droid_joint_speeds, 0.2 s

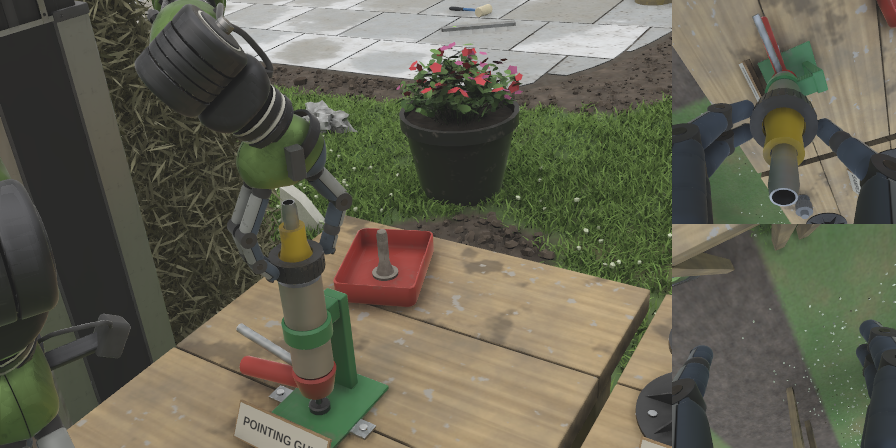R joints 18 43 35 -4 -112 -7, 612 -400 225, 8 -2 -100, 98 -20 8, 126, tips 0 -75 146, 12 74 147, -12 74 147. L joints -39 25 65 -38 -101 -76, 520 -55 225, -1 -1 -100, 38 93 -1, 53, tips 0 36 145, 12 -34 147, -12 -34 146. Torso joints 834. Camera 1039 -525 640, -61 63 -48, 75 65 -11

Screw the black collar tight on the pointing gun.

[0.00, 0.01, -0.02, 0.00, 0.01, 0.00, 0.00, 0.000, 0.000, 0.000, 0.000, 0.000, 0.000, 0.000, 0.000, 0.000, -0.01, -0.14, 0.59, -0.10, -0.07, -0.60, 0.52, 0.000, 0.024, 0.001, 0.000, -0.027, 0.001, 0.000, -0.026, 0.001, 0.000]
